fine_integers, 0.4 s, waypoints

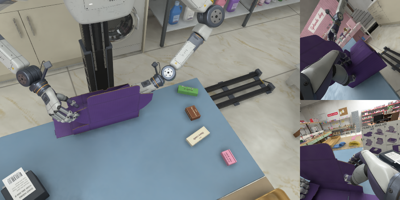R 345 -220 1013, 30 72 -62, 95 -25 17, 33, tips 15 23 124, 21 71 126, 4 71 125, -12 72 122, -27 74 109. L 305 52 889, 10 -42 -90, 11 91 -41, 36, tips 15 -24 123, 20 -75 125, 4 -75 125, -13 -73 122, -28 -74 110. Base. Camera 916 -237 1856, -49 31 -81, 42 90 9
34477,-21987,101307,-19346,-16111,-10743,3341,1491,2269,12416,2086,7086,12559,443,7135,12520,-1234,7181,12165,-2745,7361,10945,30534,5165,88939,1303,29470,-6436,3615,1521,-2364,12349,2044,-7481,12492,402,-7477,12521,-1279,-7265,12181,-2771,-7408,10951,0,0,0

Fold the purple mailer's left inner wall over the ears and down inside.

34507,-22081,101275,-19343,-16101,-10744,3363,1502,2224,12419,2089,7094,12504,387,7175,12548,-1236,7178,12168,-2704,7383,10943,30300,5066,86207,1046,30040,-1968,2862,1546,-2697,12297,2086,-7065,12477,399,-7152,12526,-1278,-6896,12178,-2770,-7039,10949,-1,-3,-1
